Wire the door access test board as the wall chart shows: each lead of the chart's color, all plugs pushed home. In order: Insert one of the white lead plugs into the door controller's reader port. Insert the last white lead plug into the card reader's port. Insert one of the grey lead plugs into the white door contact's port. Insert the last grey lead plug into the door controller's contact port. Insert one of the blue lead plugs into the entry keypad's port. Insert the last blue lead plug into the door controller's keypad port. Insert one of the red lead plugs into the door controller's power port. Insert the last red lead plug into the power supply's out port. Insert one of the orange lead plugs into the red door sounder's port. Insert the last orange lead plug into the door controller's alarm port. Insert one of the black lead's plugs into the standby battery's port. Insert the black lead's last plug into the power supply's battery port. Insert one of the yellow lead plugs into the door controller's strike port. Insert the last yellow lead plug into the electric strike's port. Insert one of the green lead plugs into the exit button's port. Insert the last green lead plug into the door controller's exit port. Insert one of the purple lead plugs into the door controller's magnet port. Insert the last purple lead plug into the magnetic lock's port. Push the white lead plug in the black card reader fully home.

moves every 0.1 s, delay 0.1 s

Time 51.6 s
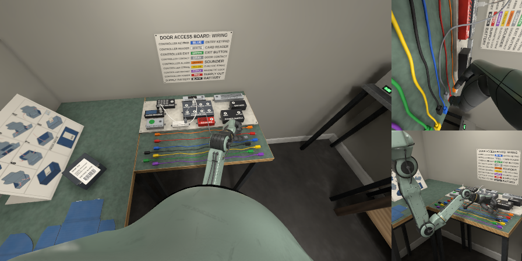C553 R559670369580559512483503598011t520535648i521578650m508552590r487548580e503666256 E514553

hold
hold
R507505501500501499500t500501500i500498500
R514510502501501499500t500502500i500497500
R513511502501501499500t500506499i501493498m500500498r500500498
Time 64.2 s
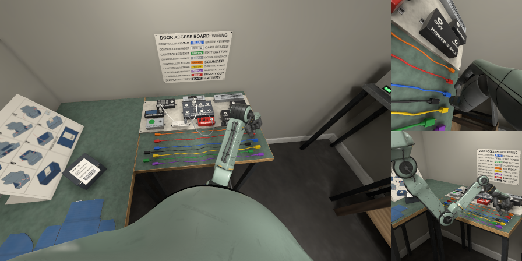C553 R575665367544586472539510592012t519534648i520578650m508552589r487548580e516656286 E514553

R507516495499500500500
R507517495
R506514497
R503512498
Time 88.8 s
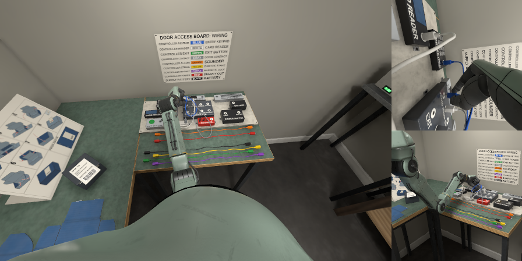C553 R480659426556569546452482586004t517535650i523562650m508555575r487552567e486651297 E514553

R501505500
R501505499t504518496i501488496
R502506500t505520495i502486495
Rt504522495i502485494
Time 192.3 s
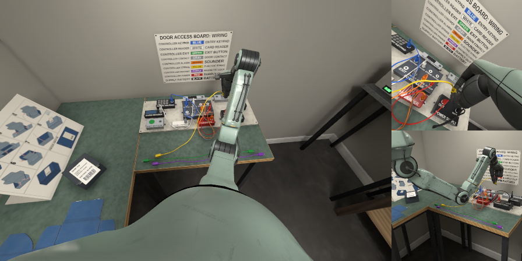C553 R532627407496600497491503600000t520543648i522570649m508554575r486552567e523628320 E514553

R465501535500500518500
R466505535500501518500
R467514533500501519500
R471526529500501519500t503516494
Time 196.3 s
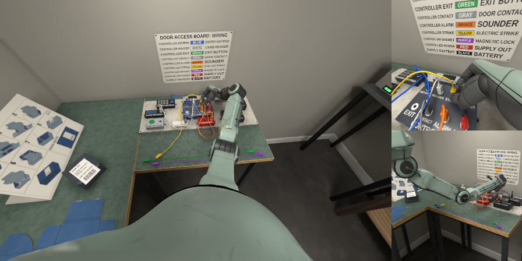C553 R509663429440580499491495599002t522541648i522571650m508554575r486552567e524630319 E514553

Rt500500499i500501500
Rt500498500i500502500
R501499500t499494500i499505500m500500502r500499502
R506491500t498493501i499506500m500499506r500498506
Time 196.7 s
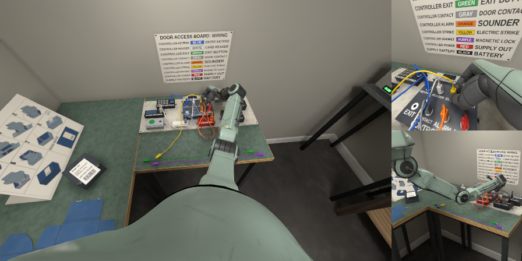C553 R509664429440580499491495599006t522539648i521574650m508554576r487552567e524629318 E514553

R511480500t498495500i499503500m500496507
R512469499500498500500m500499505r500499506
R509461497499495500500t499500500m500500503r500499506
R502455493499493501500i500500501m500500503r500499506
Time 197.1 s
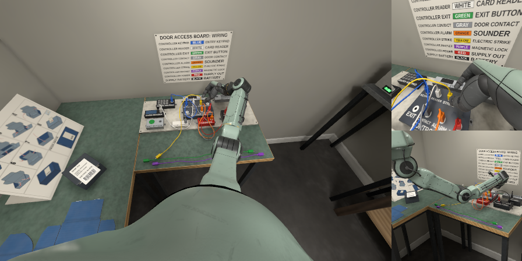C553 R513653428440580497489495599011t520534648i521577650m508552582r487550574e526627320 E514553

R493456487498491501500i500501500m500500503r500499504
R482469475498491501500m500500503r500499502
R473485465498491501500m500500503
R469500460498491501500
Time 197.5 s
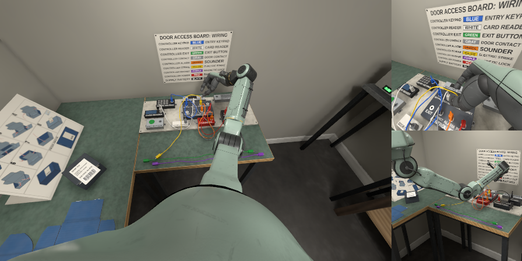C553 R506637418440579488476497597011t520534649i521578650m508552586r487548579e526626320 E514553

R468507459498491501500i500499500m499500503
R469512459497491501500
R469512459497490501500m500501502
R469512459497490502500m500501501
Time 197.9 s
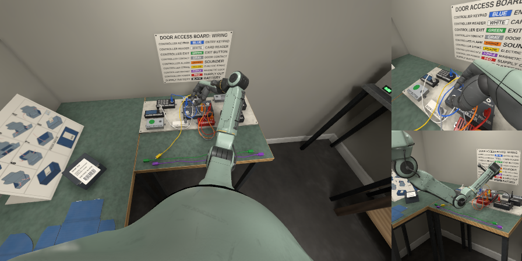C553 R494640402442579480465499594011t520534649i521578650m508552589r487548580e521636314 E514553

R469512460497491502500
R469512459497491501500
R469512459498491501500
R469512459498491501500
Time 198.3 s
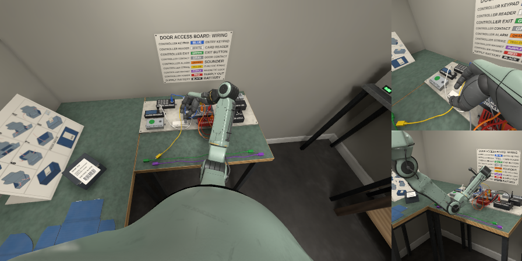C553 R479646381445577469452501588011t520534649i521578650m508552590r487548580e513648302 E514553

R469512459497491501500
R469512459497490501500
R469512460498491502500
R469514460498491502500
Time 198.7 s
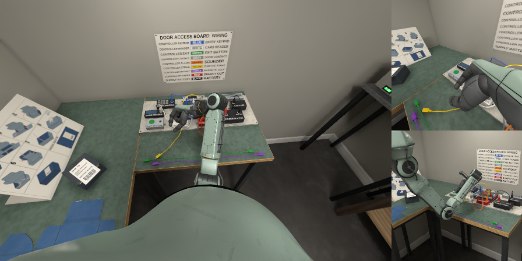C553 R466651363448576460441502581011t520534649i521578650m508552590r487548580e506655291 E514553

R471518461497491501500
R476526469498492501500
R482532478498493501500
R489531486498495501500
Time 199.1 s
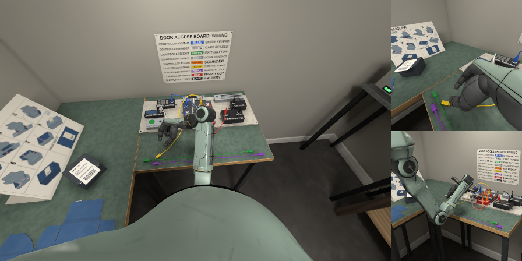C553 R456659350452574453433504574011t520534649i521578650m508552590r487548580e502659283 E514553

R495526493
R498516497
R499507499
hold
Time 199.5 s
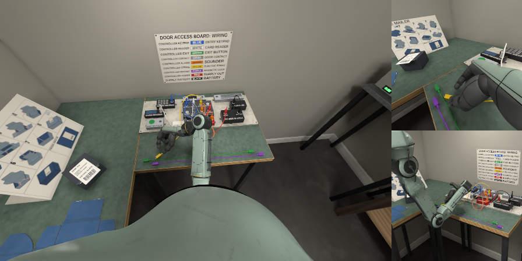C553 R454669347453573451430504572011t520534649i521578650m508552590r487548580e501661277 E514553

hold
hold
R496507495t500501500
R492513490501500500500t500505499i500496499m500500499r500500499
R492514491t500501500i500499500m500501500r500500501
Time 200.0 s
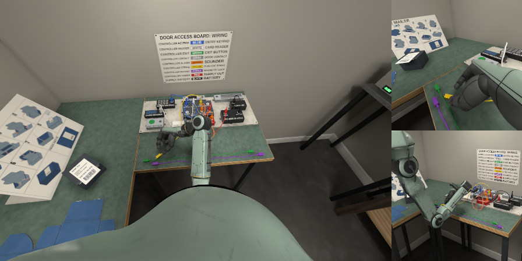C553 R453670346453573451430504572011t520535649i521578650m508552590r487548580e500662275 E514553

R495513493t500502500i500498500m500500499r500500501
R497511496t500505499i500495499m500500498r500500498
R498509498t500499500i500501500m500500501r500500499
R499505500i500502500m500500501r500500501
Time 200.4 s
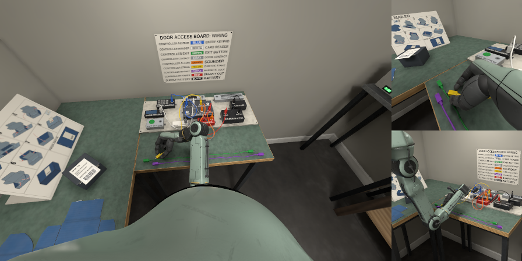C553 R450676343453574451430504572006t520538648i521575650m508553588r487548580e500663271 E514553

Rr500500501
Rt498496501i499504501r500500501
R500503499t498499501i499502501r500500499
R500503499t499504499i500498499m500500497r500500497
Rt500510497i501491497m500500496r500500496
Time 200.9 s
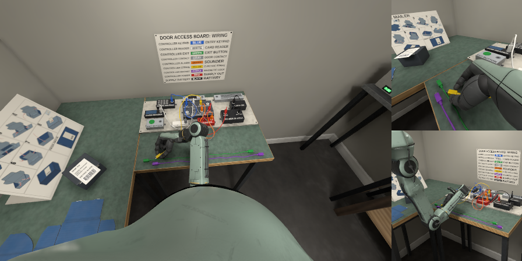C553 R450676343453574451430503572005t521539648i522573649m508553589r487548580e500663271 E514553

Rt500516495i502485495
Rt500516495m500500496r500500497
Rm500500496r500500497
Rm500500496r500500497
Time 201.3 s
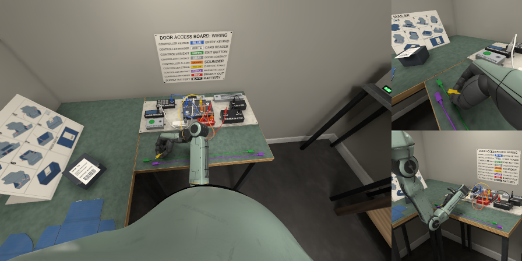C553 R450677343453574451430504572001t522541647i522569648m508553585r487548576e500664271 E514553

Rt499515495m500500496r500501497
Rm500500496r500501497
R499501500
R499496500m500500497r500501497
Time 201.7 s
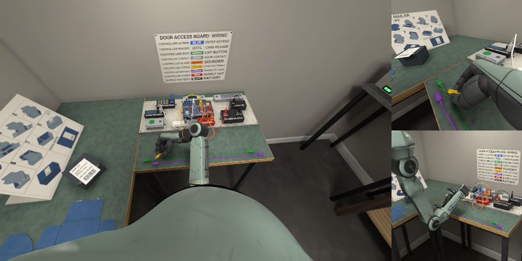C553 R450677343453574451430504572000t522542647i522569648m508553579r487549571e500664270 E514553

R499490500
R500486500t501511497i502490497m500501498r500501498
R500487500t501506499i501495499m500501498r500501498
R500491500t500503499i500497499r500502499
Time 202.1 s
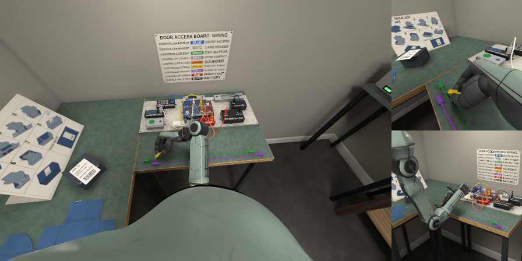C553 R450672343453574451430504572000t520543647i522570648m508554576r487550568e500663272 E514553

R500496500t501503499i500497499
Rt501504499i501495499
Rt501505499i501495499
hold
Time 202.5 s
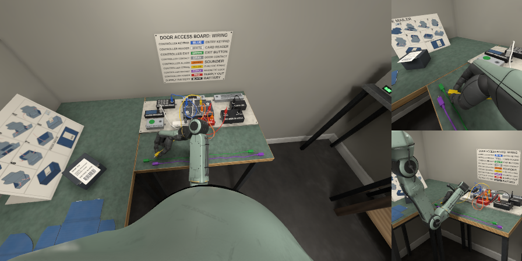C553 R450671343453574451430504572002t520542648i522571649m508554575r487552568e500663272 E514553

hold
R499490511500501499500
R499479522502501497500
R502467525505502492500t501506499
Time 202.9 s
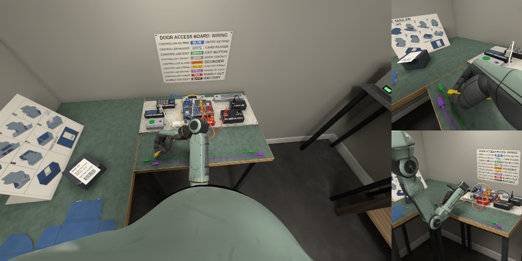C553 R450669345453574452431504572002t520542648i522571649m508554575r487552568e500662274 E514553

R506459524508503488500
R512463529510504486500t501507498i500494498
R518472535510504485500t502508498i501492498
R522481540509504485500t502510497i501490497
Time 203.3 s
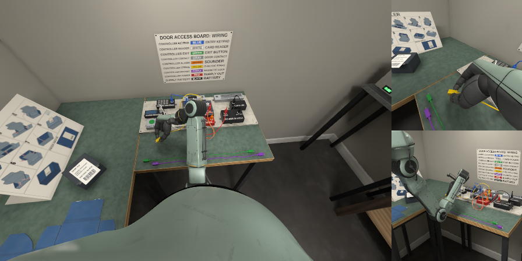C553 R455653359467587464436507576001t520542648i521571649m508554575r487552568e498654294 E514553

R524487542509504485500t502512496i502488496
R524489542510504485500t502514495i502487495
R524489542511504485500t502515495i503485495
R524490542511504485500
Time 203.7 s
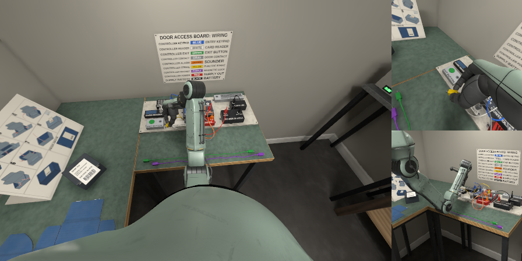C553 R466647378486596478443510581000t521543648i522570649m508554575r487552568e497646306 E514553

R523491542511504484500t502516495i502485495
R523491542510504484500
R523491543511504485500
R524492543511504485500
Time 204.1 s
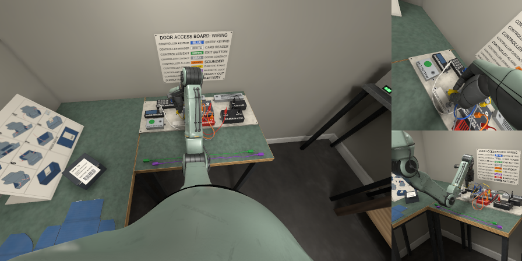C553 R478643398507599492451510586000t521543648i521570649m508554575r487552568e496638314 E514553

R524492542511504484500
R524492543511504484500
R523493543511504484500
R523493543511504484500
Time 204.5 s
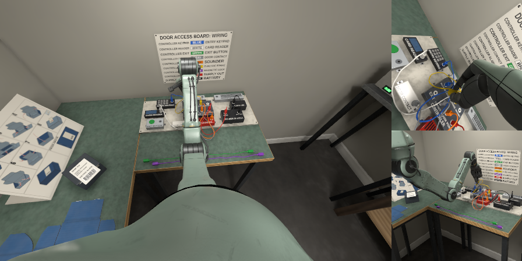C553 R490639417530595505458508591000t521543648i521570649m508554575r487552568e494631321 E514553

R523493543511504484500
R524497543511504484500
R524504542512503484500
R519520535512503485500
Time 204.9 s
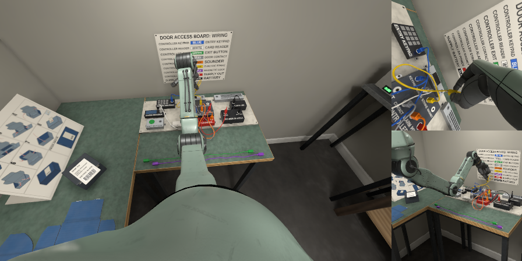C553 R501636437552584515466504594000t521543648i521570649m508554575r487552568e492624326 E514553

R513535525511503485500
R507542515509502487500
R502541506507501490500
R500534501
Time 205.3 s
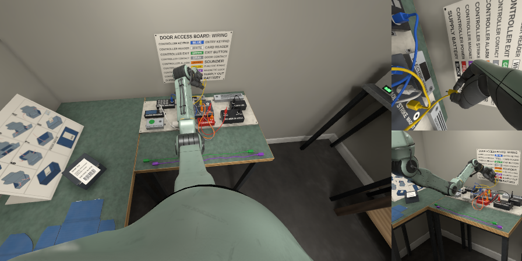C553 R507647446567571522471498596000t521543648i521570649m508554575r487552568e490627324 E514553

R500527500
R500516500
R500508499501500500500t502509497i502489496
Rt502504499i501494498
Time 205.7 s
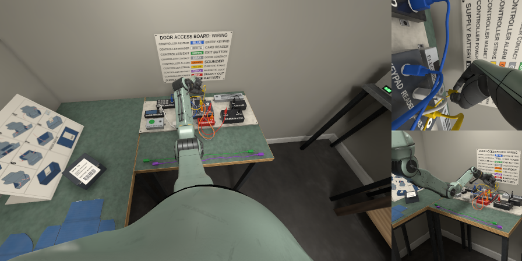C553 R508658447570567524471496596000t521543648i521570649m508554575r487552568e490631321 E514553

hold
hold
Rt501507498
R500501500
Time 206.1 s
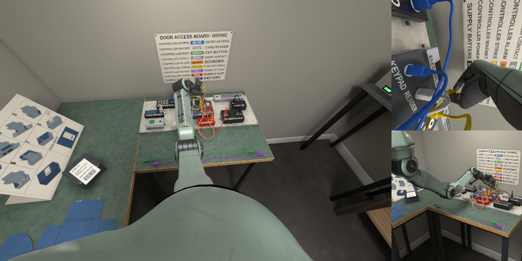C553 R508658447570567524471496596002t522541648i522570649m508554575r487552568e490631320 E514553

R498503501499500498500
R497506502498500496500
R498507501499500497500
R500506500
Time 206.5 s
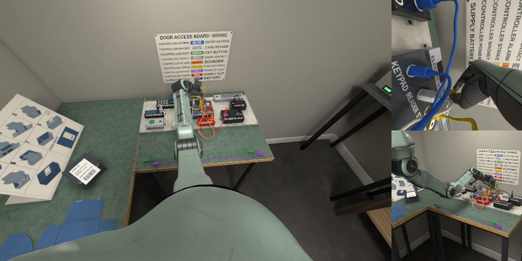C553 R507660447572565523471498596001t522542648i522570649m508554575r487552568e489630321 E514553

R501504499
R501504499
R501505500t501508498i501492498
R501505500t501510497i501490497
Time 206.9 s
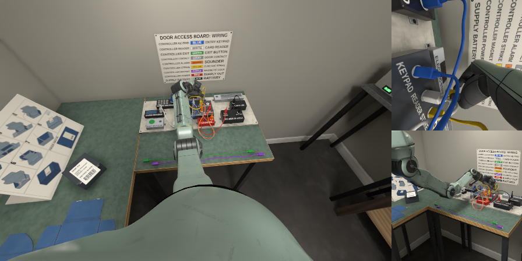C553 R507661447573565523471498596001t521542648i522570649m508554575r487552568e489630321 E514553

Rt502512496i502488496
R502504499t503514496i502486495
Rt503516495i503484494
Rt503517494i503482493
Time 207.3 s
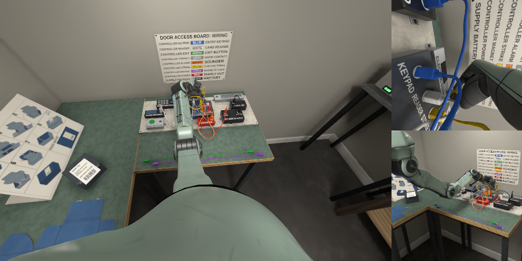C553 R507662447573565523471498596000t520543648i522570649m508554575r487552568e489630321 E514553

Rt504520493i504479492m500500501
Rt504524491i505475490
R502505499t504525490i505475489
R502507499i500473488
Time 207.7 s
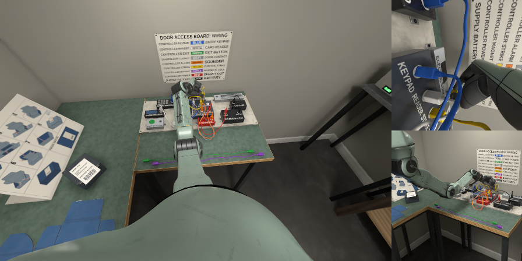C553 R507662447573565524471498596000t521544648i531569650m508554576r487552568e489630321 E514553

R503507498499500499500t506522491i494473487
R505507497t510522491i497474487
R506508497
R506510498t513525490i503475489
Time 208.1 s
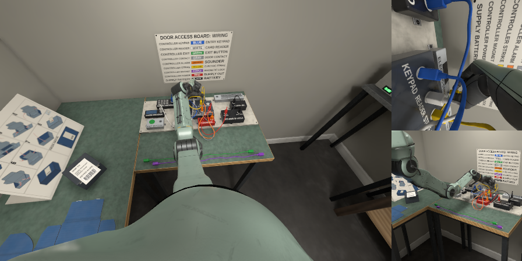C553 R507663447573564524470498596000t517544647i524569649m508554576r487552568e489631321 E514553

R506513498
hold
hold
Rt499527490
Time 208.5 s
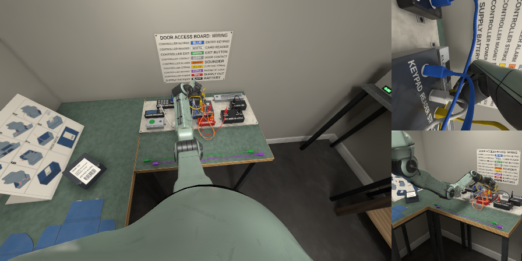C553 R508664447573564524470498596000t525543648i522569649m508554576r487552568e489631320 E514553

hold
Rt499525490i505476490
R503503499t499518493i503482493m500500502r500498502
R503500499t497503498i498494498m500500507r500497508
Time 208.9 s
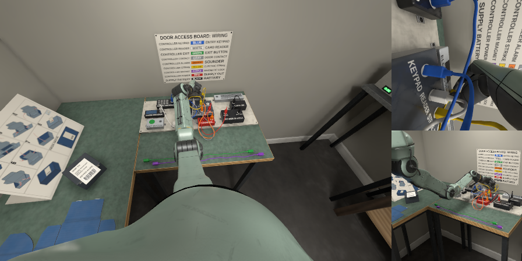C553 R508664447573564524470497595000t523544648i531570650m508554576r487552568e489631320 E514553

R502500498t497493500i490505500m500499512r500498507
Rt499493501i496506501m500498509r500497508
Rt499493501i497507501m500500506r500499506
Rt500496501i497505501m500500503
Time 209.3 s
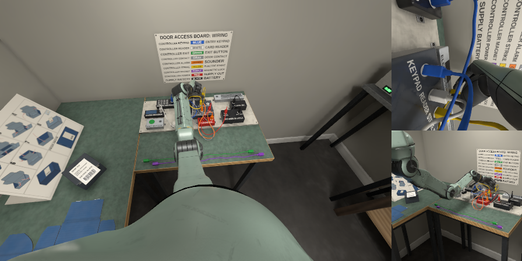C553 R508664446573564523471499596005t520539648i522574650m508553587r487549575e489631320 E514553

Rt500499500i499501500
Ri500499500
R500497502
R500494502
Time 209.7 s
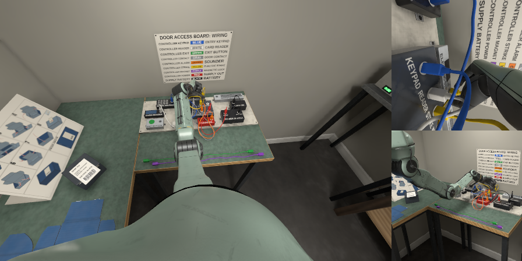C553 R508664446573564523471499596010t519536649i520578651m508552590r487548580e489631320 E514553

R500495502
R500498501
hold
hold
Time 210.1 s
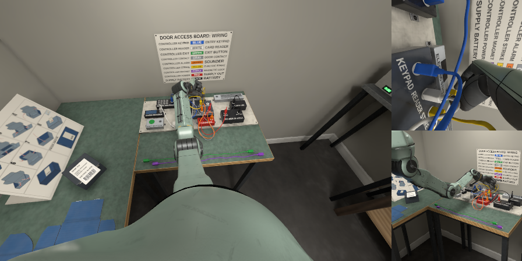C553 R508662447573564523471499596010t519536649i520577651m508552590r487548580e489630321 E514553

Rt500503500i501495500
Rt500505500i501493500
Ri501493500
Rt500504500i501493500
Rt500501500i500497499
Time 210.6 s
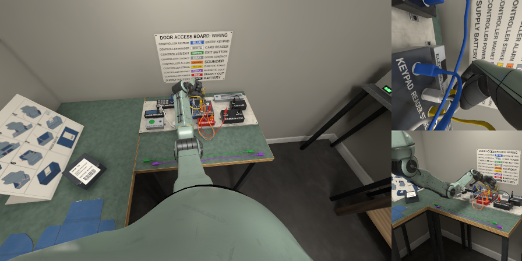C553 R508662447573564523471499596003t519539649i521571651m508552590r487548580e489630321 E514553

Rt501511497i502488496m500500498r500500498
Rt503522492i504478490m500499496r500500496
Rt503529489i505471487
Rt503527489m500500496r500500496
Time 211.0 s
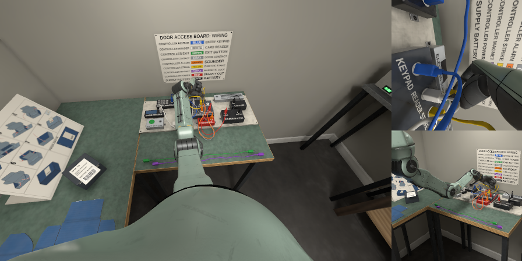C553 R508662447573564523471499596001t520541648i522569650m508552588r487548578e489630321 E514553

Rt503527489m500500496r500500497
Ri503471487m500500496r500500497
Rm500500496r500501497
R500501499
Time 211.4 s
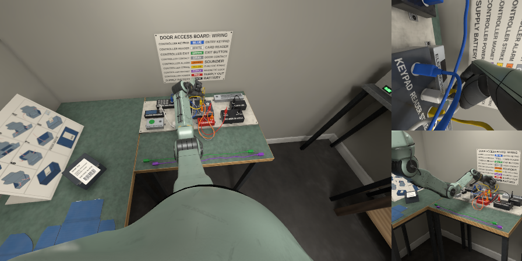C553 R508662447573564523471498596000t520543648i524570651m508552583r487548573e489630321 E514553

R500503498t503525490i504470486m500500496r500501497
R501504498
R502506498m500501497r500501497
R502508498
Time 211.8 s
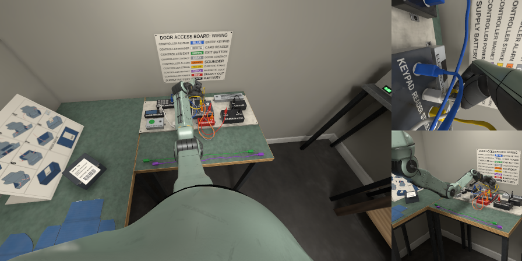C553 R508662447573564524471498596000t519543648i521570650m508552578r487550570e489631321 E514553

R503510498
R503511498i506470487m500501499r500501499
R504511497
R504512497
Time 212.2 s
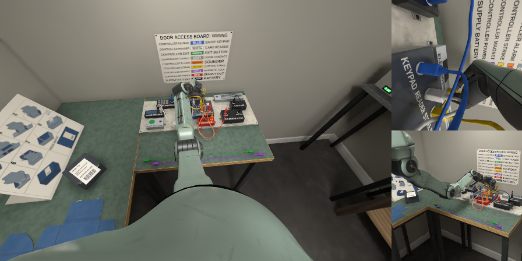C553 R508663447573564524471497596000t519543648i521570651m508554576r487551568e490631321 E514553

hold
hold
R502506499t504518494i504476491
R500502500t501506498i501492497
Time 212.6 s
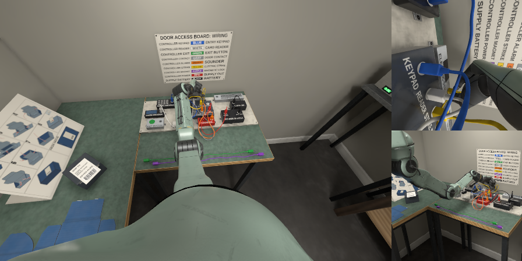C553 R509663447573564525470497595000t518544647i521571651m508554576r487551568e490631321 E514553

R500501500t499500500i500501500
Rt499500500
Rt500499500
Ri500500499
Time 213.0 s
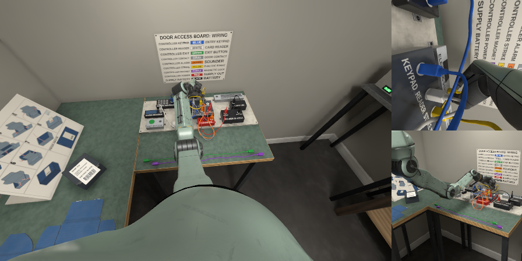C553 R508663447573564523471498596002t518542648i521573651m508554576r487551568e489631321 E514553

Rt501497500i500502500
R499499500t501492500i499507499m500499503r500499503
R492493497m500498505r500498507
R483484494t500496500i499503499m500499509r500497508
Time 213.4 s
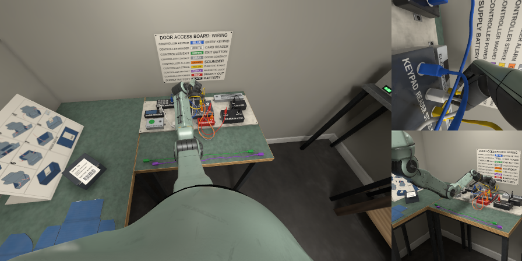C553 R507662446573564523471499596011t519536648i520578650m508553579r487550571e488631320 E514553

R475476491t500499501r500498508
R471469490i500498500m499501505
R473462489500501500500m499500503r500500503
R479458487499502499500m500500503
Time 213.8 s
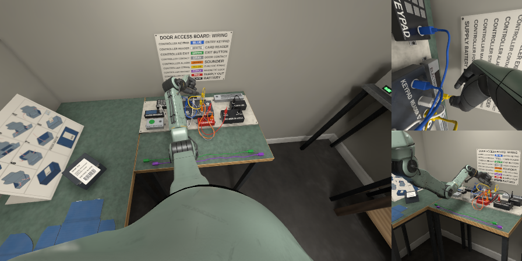C553 R497651443573564524471498596012t519535649i520579650m508553586r487548578e484631319 E514553

R496460480499503499500r500500501
R514467473499503499500m500500502
R527480465499503499500
R532491460499503499500
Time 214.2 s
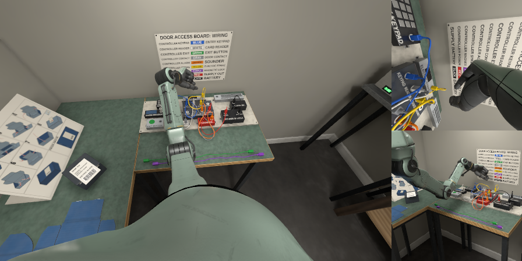C553 R499635430574564521474499596011t519535649i520578650m508552589r487548579e483635316 E514553

R533499458499504499500m500500501
R533501458499504498500
R532503458499503498500
R533503458499503499500
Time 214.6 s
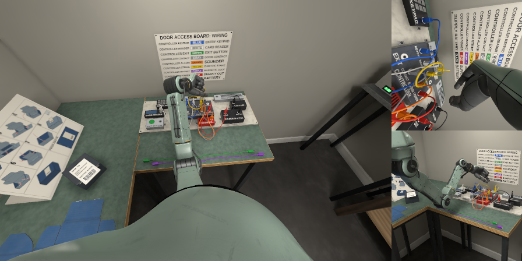C553 R512635412576562518477500597011t519535649i520578650m508552590r487548579e490646304 E514553

R533502458499504499500
R533502458499504498500
R533504457499504498500
R533506458499504499500
